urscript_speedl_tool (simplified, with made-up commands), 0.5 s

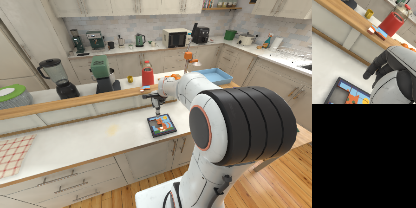R -2 572 591, -1 100 -5, -25 5 97, 52, tips 22 16 176, 22 117 178, 9 62 105, -14 57 94, -30 55 85. Base. Head -17 41. Camera 742, 0 66 75, 100 0 0

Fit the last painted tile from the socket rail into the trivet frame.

speedl(in_tool([0.009, 0.211, -0.089, -0.05, -0.02, 0.08]), a=5)
rq_move(158)
set_thumb([0.000, 0.000, 0.000])
set_index([0.000, 0.000, 0.000])
set_middle([0.000, 0.000, 0.000])
set_ring([0.000, 0.000, 0.000])
set_little([0.000, 0.000, 0.000])
set_base([0.000, 0.000, 0.000])
set_head([0.00, 0.00])
